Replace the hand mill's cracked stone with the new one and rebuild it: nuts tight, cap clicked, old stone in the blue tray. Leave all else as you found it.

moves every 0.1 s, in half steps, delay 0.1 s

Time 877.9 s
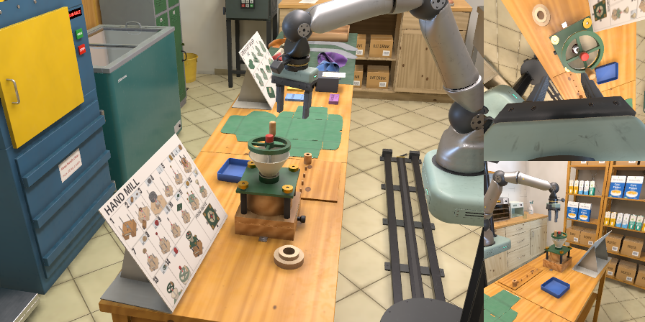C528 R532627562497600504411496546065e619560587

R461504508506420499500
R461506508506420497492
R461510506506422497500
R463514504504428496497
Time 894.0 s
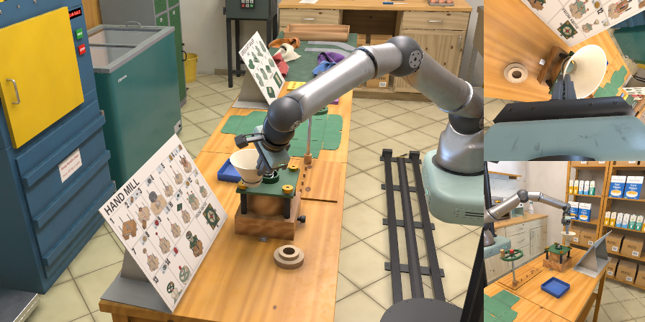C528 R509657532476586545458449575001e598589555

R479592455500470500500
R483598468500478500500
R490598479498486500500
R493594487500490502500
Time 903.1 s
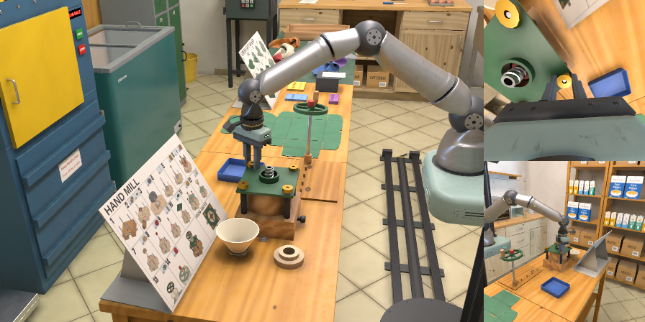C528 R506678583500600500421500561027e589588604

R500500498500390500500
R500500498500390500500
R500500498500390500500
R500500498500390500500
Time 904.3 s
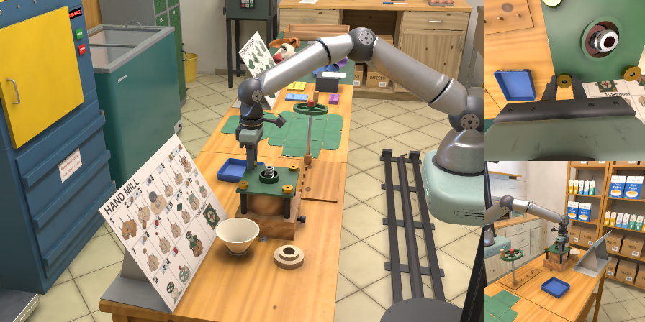C528 R506678583500600500475500403027e587596617

hold
hold
hold
R500500502500508500500
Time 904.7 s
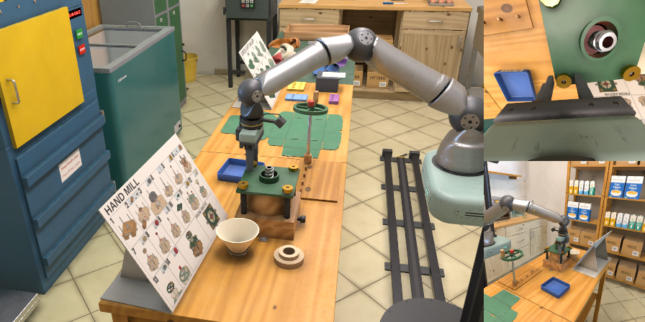C528 R506678583500600500475500403042e586596617

R500500502500550500500e500496496
R500500500500594500500
R500500498500612500500
R500500500500616500500
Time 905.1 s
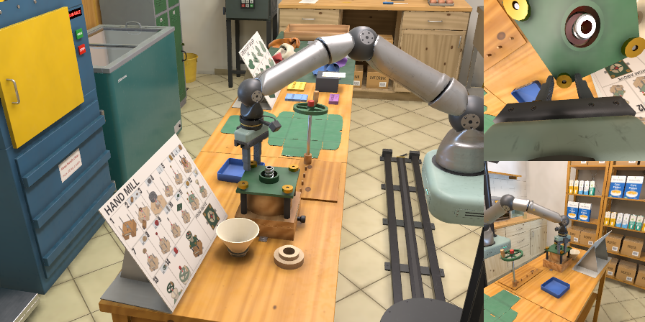C528 R506678583500600500433500426042e587594615

R500500500500618500500
R500498500500618500500
R500500500500618500500
R500500500500616500500
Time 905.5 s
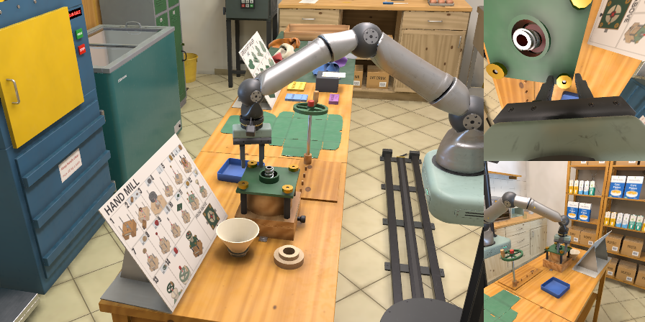C528 R506678583500600500400500507042e588591609

R500500500500616500500e502492478
R500500500500616500500
R500500500500618500500
R502500498500618500500
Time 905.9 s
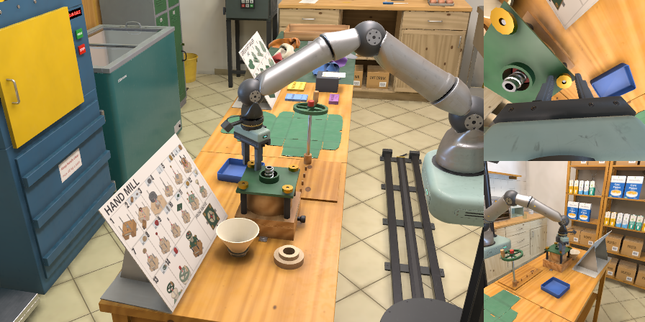C528 R506678583500600500443500582042e589588603

R500500500500616500500
R500500502500616500500
R500500500500618500500
R500500500500618500500
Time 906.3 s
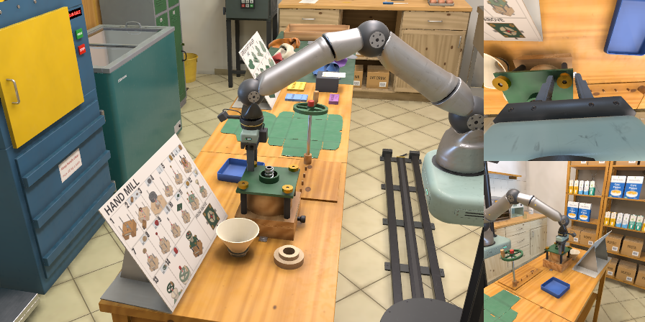C528 R506678583500600500529500596042e589586596

R500500500500616500500
R500500500500616500500
R500500500500618500500
R500500500500614500500
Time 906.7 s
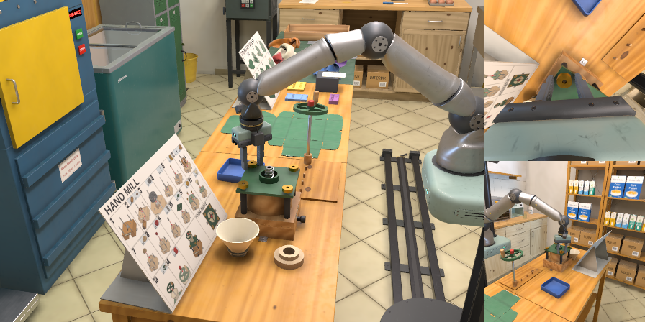C528 R506678583500600500593500537042e590586589

R500500500500592500500
R500500500500564500460
R500500500500534500460
R500500500500510502467
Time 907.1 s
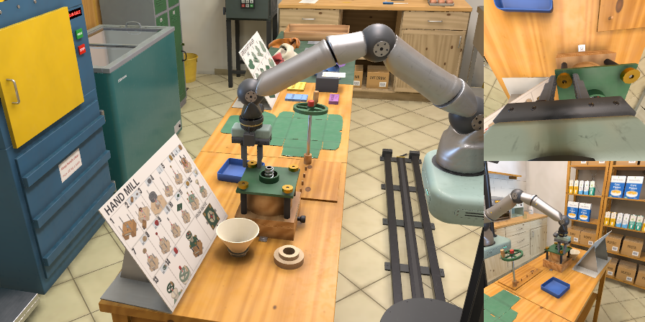C528 R506678583500600500597500476027e590586584

hold
R500500500500492500500
R500500500500452500500
R500500500500410500500e499496530
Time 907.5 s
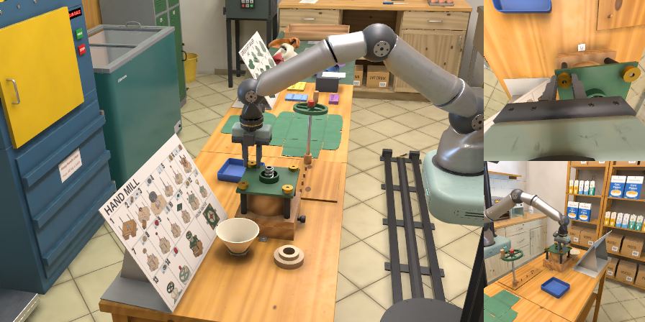C528 R506678583500600500598500482027e590586584

R500500500500392500500
R500500500500388500500
R500500500500388500500
R500500500500388500500
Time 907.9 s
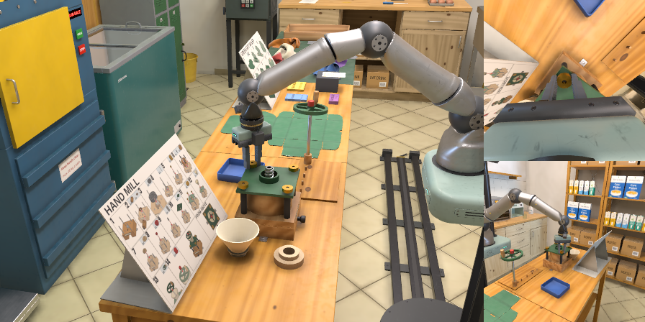C528 R506678583500600500580500559027e590586590

R500500500500388500500
R500500500500388500500
R500500500500388500500
R500500500500390500500
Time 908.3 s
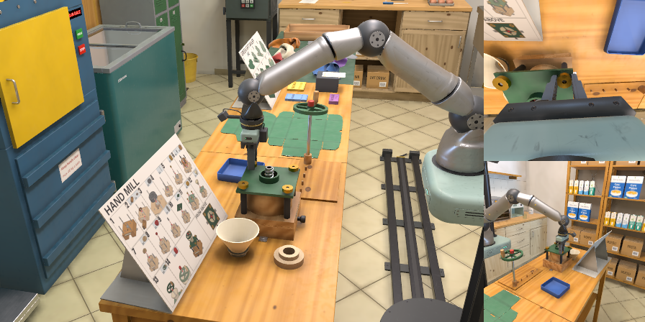C528 R506678583500600500507500600027e589586596

R500500500500390500500
R500500500500388500500
R500500500500388500500
R500500500500388500500e494514534
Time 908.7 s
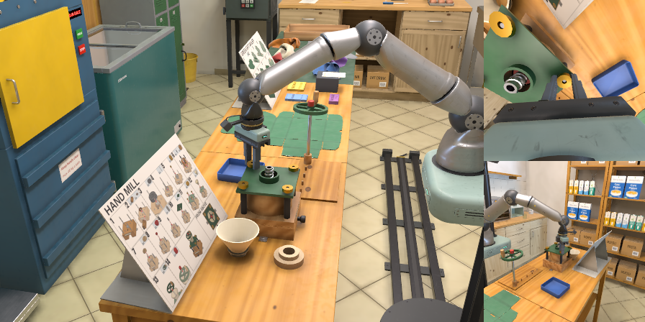C528 R506677583500600500430500571027e589588602

R500500500500388500500
R500500500500388500500
R500500500500388500500
R500500500500388500500
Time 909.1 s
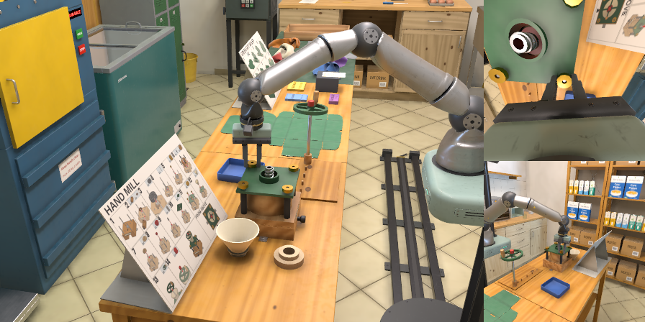C528 R506677583500600500400500493027e588590609

R500500500500388500500
R500500500500390500500
R500500500500390500500
R500500500500396500500
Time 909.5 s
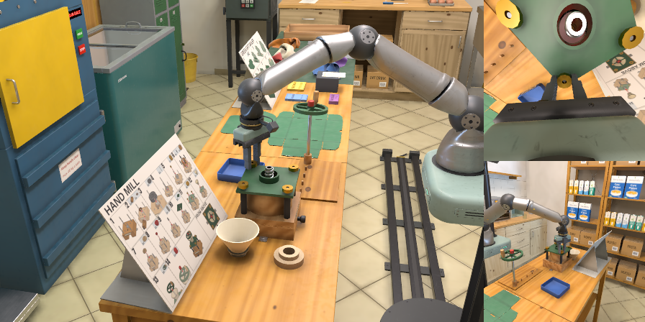C528 R506677583500600500439500420027e587593614

R500500500500434500500
hold
hold
hold
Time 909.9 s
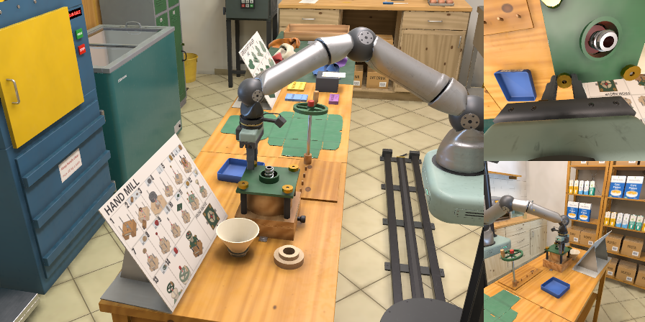C528 R506677583500600500475500403027e587596617

R500500500500500500515
hold
hold
hold
R500500498500528500500
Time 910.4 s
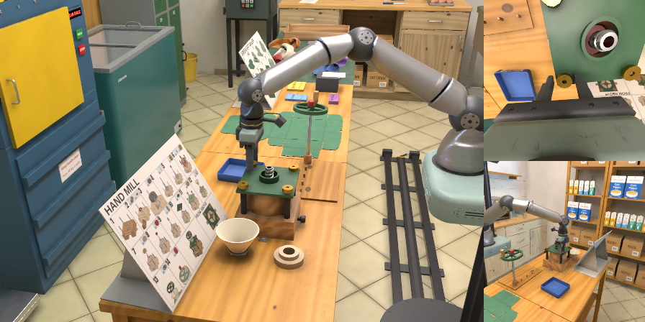C528 R506677583500600500475500403042e587596617

R500500498500574500500e501492488
R500500500500606500500
R500500502500616500500
R500500500500616500500
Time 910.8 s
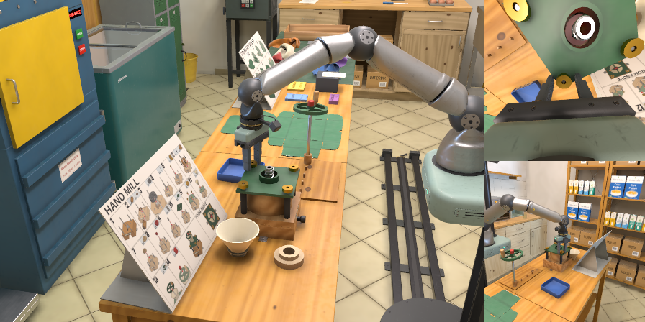C528 R506677583500600500433500426042e587594615

R500500500500618498500
R500500500500618500500
R500498500500616500500
R502498500500616500500
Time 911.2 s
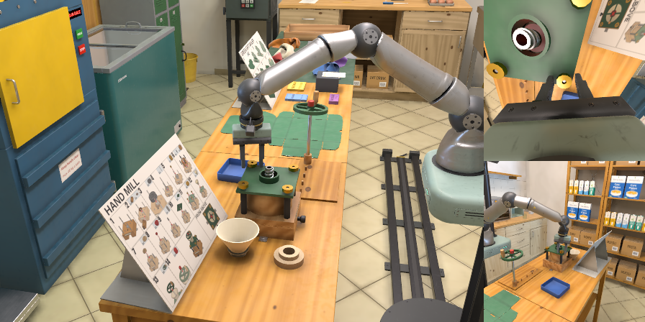C528 R506678583500600500400500507042e588590608

R500500500500618500500e503490476
R500500498500618500500
R500500500500616500500
R500500500500616500500
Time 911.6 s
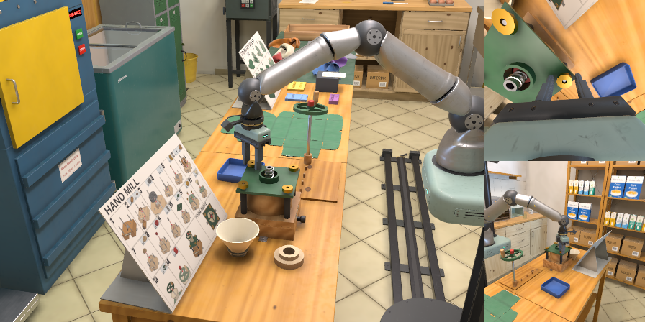C528 R506677583500600500443500582042e589587602

R500500500500618500500
R500500500500618500500
R500500500500616500500
R500500500500616500500
